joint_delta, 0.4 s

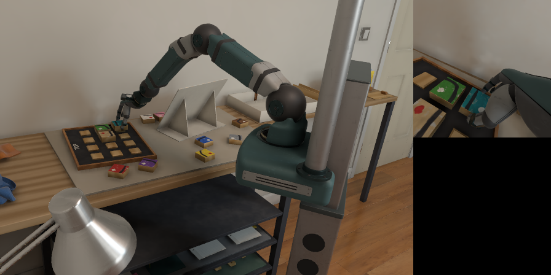R joints 21 62 76 -1 28, 753 -228 51, 26 21 -94, 73 -68 5, 33, tips 15 14 124, 15 79 126, 7 44 63. Torso joints 660. Base. Camera -82 1109 708, 29 -86 -41, -93 -35 8

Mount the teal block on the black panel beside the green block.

R500511494494500485t501511499i501489499m500500500 B500500500
